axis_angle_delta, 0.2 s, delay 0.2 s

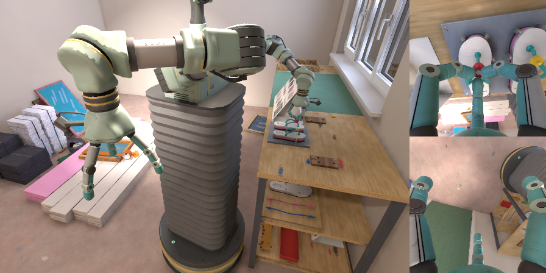R 165 -587 391, 0 0 -100, 0 100 0, 142, tips 0 -82 147, 71 41 147, -71 41 147. L 395 467 84, 0 0 -100, 57 -82 0, 10, tips 0 14 130, 11 -6 129, -11 -6 129. Base. Camera 524 -843 709, -43 74 -52, 87 48 -3

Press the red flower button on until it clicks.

right position: 0.0 0.0 0.0
left position: -0.1 0.0 -0.8; gripper: 0.0; thumb: 0.0 -0.5 0.0; index: -0.5 0.3 0.0; middle: 0.5 0.3 -0.1
